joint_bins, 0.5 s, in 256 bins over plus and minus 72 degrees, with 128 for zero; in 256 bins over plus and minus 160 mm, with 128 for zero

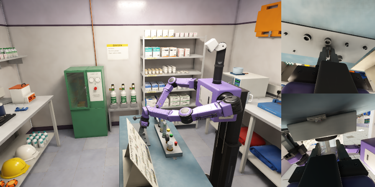R joints 86 57 48 94 35 -67 59, 433 -140 79, -3 99 -15, -100 -3 0, 51. L joints 70 -9 99 40 -100 -86 -102, 630 -54 33, 27 1 -96, -3 100 0, 16. Torso joints 827. Base. Camera 727 1163 792, -8 -95 -32, -100 9 -1

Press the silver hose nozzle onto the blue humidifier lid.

128 128 128 128 128 128 128 112 134 140 131 178 146 94 161 0 129 128 128 128
